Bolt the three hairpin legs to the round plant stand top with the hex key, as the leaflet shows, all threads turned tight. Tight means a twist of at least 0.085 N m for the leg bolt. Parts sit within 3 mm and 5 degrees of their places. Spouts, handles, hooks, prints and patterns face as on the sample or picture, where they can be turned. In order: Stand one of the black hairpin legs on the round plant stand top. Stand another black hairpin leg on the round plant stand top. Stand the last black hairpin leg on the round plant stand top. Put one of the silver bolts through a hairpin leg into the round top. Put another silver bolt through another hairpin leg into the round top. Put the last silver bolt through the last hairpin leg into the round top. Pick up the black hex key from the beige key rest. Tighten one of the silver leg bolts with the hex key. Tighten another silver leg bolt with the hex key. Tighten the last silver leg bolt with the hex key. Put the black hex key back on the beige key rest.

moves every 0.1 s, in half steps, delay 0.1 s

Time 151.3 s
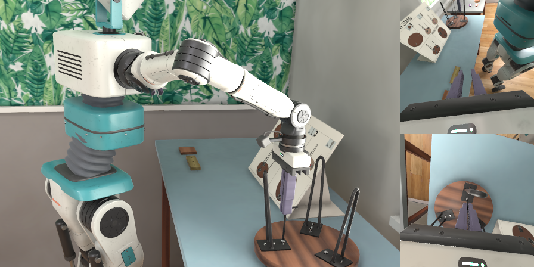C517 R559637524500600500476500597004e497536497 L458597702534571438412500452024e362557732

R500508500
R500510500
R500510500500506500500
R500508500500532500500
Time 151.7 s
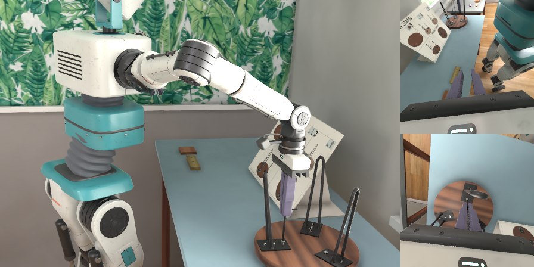C517 R559639524500600500477500597004e497536498 L458597702534571438412500452024e362557732

R500504500500562500500e502504500
R500502500500586500500
R500502500500602500500
R500502500500610500500
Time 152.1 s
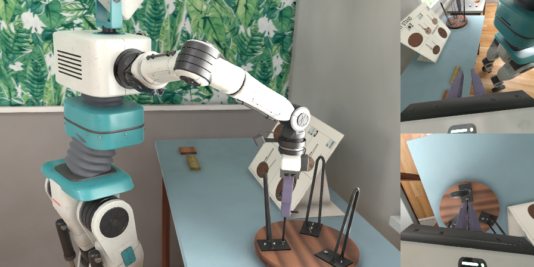C517 R559639524500600500528500596004e498536498 L458597702534571438412500452024e362557732

R500502500500612500500
R500504500500612500500e500500500
R500504500500612500500
R500504500500610500500
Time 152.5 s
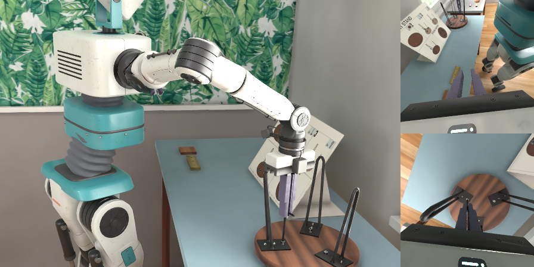C517 R559639524500600500590500543004e498535498 L458597703534571438412500452024e362557732

R500504500500610500500
R500504500500612500500
R500504500500612500500
R500504500500610500500e500500500
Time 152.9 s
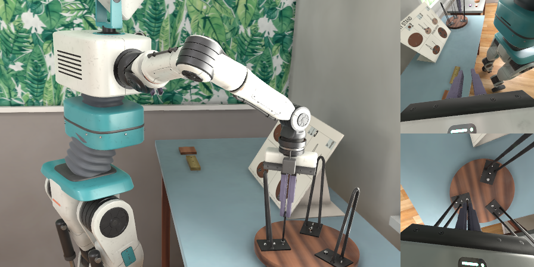C517 R559639524500600500592500462004e499534499 L458597703534571438412500452024e362557732

R500504500500610500500
R500504500500610500500
R500504500500610500500
R500504500500612500500
